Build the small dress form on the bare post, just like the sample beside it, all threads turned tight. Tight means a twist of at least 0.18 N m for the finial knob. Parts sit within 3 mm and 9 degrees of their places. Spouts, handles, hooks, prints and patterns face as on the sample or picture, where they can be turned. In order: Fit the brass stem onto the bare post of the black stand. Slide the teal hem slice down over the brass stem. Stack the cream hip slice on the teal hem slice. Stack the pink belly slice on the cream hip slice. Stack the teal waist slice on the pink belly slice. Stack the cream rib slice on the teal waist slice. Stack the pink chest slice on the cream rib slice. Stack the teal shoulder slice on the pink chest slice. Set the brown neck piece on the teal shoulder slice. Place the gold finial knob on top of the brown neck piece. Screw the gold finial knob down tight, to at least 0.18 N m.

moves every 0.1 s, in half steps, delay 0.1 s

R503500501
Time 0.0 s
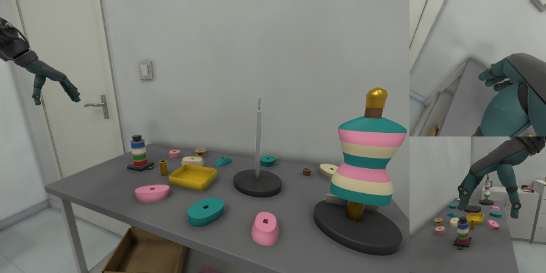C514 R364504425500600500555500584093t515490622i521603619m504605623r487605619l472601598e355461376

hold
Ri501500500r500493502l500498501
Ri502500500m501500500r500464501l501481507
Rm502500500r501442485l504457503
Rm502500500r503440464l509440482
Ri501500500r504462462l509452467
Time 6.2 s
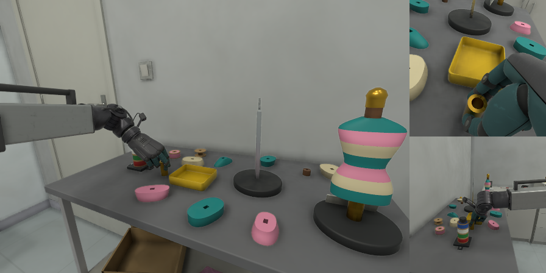C514 R461563404525591533579500438017t516530622i524561622m507563623r492528568l484531559e417515378

hold
Rr500500497l500500499
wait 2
R502478499
R506454498r500501498
R527436490
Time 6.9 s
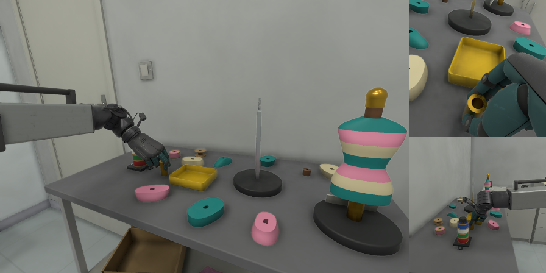C514 R461560404525591533579500438017t516530622i524561622m507563623r492528566l483531557e417512378

R551428480m499491497r500501498
R570426472t501515495i499495499m499490496r500500498
R579428472t501517495i499494499m499489496
R584430468500500500500t501518494
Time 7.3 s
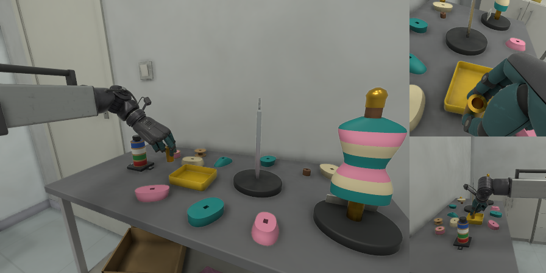C514 R472545399525591533579500438017t516530622i524561622m506563623r492529565l483531557e428499374

R584430468
R584430468498500501500t501519493
R582428469
R581430468500502500500
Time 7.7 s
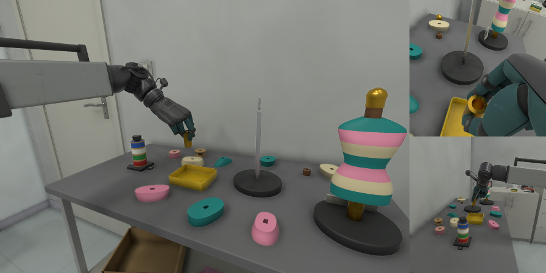C514 R489531393524592532579501439017t516530622i524560622m506562623r492529564l483531557e443486369

R581430468
R581430468500500500500
R582428469
R582430469500500500500
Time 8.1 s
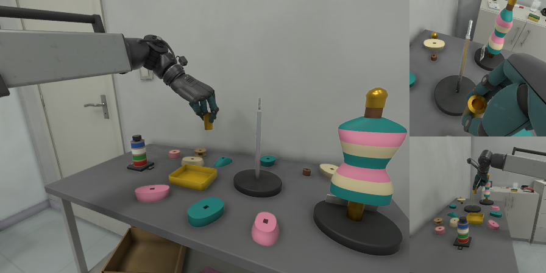C514 R506516386523592532579502438017t516530622i524560622m506562623r492529564l483531557e458473364

R581430468
R580430469500500500500
R576434471499500503500
R563444477
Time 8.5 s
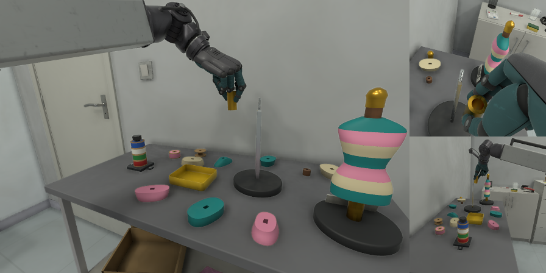C514 R523501380522592532579502439017t516530622i524560622m506562623r492529564l483531557e473460360

R545462486
R525480494
R509494499
hold
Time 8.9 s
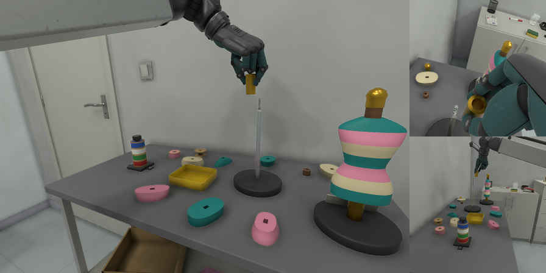C514 R531494377521592532579503438017t516530622i524560622m506562623r492529564l483531557e479455359

hold
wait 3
R498500501
hold
hold
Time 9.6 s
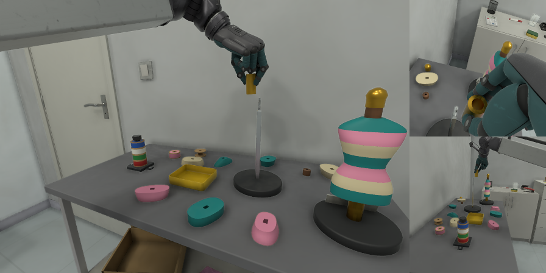C514 R531495377522592532579503438017t516530622i524560622m506562623r492529564l483531557e479455359

hold
R520500509499500503500
R538502516500500504500
R539506518500500504500
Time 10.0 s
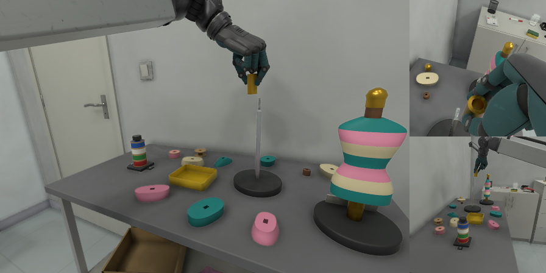C514 R534495379520593532579504438017t516530622i524560622m506562623r492529564l483531557e483455361

R529510512500500504500
R514512508
R506514501
R500520500
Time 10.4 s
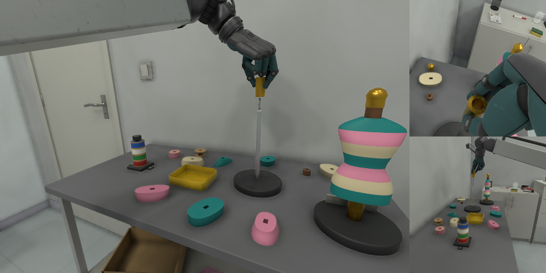C514 R538498381518593532579506438017t516530622i524560622m506562623r492529564l483531557e487457362

R500528500
R500534500
R500536500
R500534500
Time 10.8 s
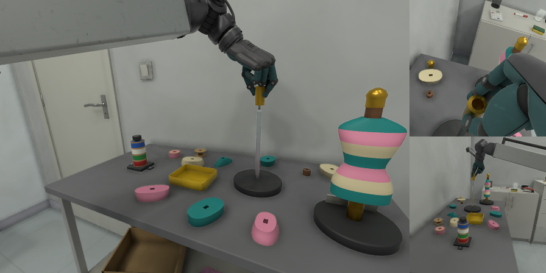C514 R538504381519593532579505438017t516530622i524560622m506562623r492529564l483531557e487463362

R500538500
R500550500
R500566500502500499500
R500584500507500496500
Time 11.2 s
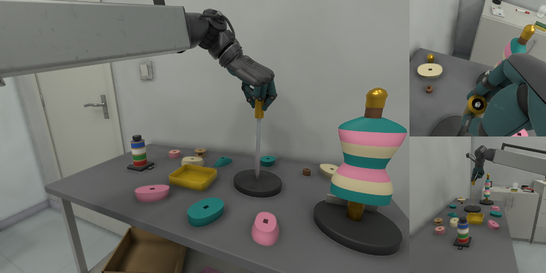C514 R538515381519593532579505438017t516530622i524560622m506562623r492529564l483531557e487472362

R501598497508500495500
R501604497507500496500
R500606500
R500606500
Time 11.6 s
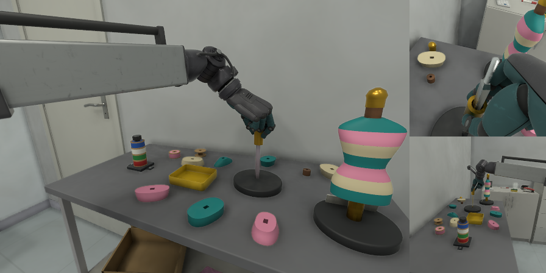C514 R538536381522591536579506439016t516529622i524560622m506562623r492529564l483531557e485491360

R500602500
R500584500
R500566500
R500544500
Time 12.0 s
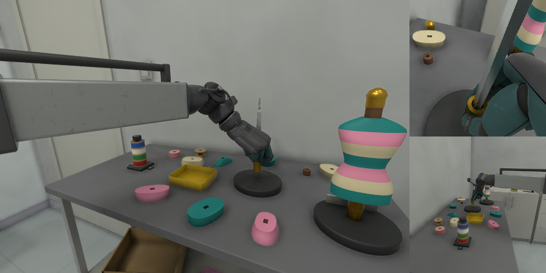C514 R538554380522591536579506439016t516530622i524560622m506562623r492529564l483531557e485507359

R500528500t500512496i499498499m500493497
Rt500504499i500499500m500498499r500500499
Rt500499500i500501500m500501500r500500499
R502500499r499500500
